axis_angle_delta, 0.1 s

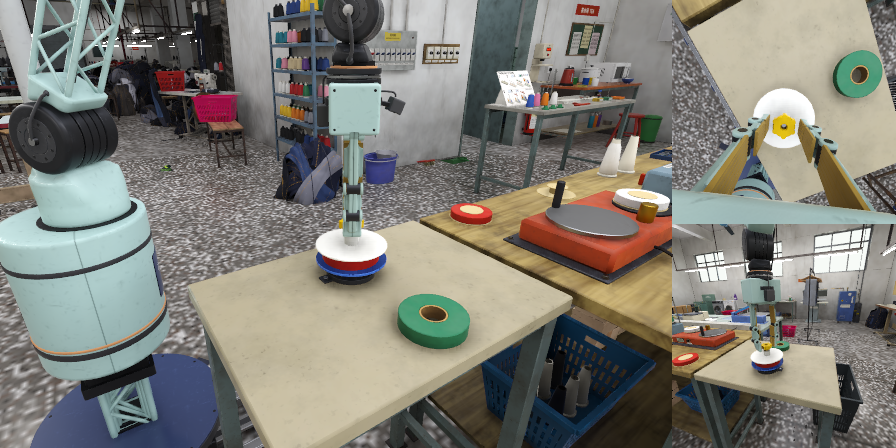R 455 -429 120, 0 0 -100, -54 -84 0, 58. Camera 71 -983 402, 49 77 -40, 85 -53 0

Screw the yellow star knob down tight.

position: 0.0 0.0 0.0; rotation: 0.00 0.00 1.00 9.0
